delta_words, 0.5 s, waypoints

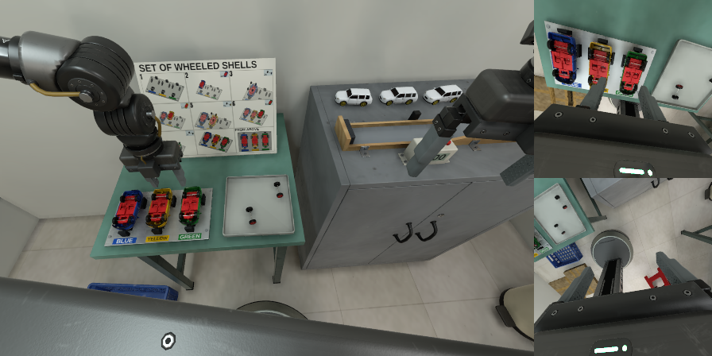R 254 235 180, 0 100 0, 99 0 -12, 110. L -247 473 328, 0 100 1, 100 0 6, 58. Camera 618, 0 81 58, 100 0 0

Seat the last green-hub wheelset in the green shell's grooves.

R up 1 near 1 L left 23 up 27 near 21 tipnear 1 tipleft 1
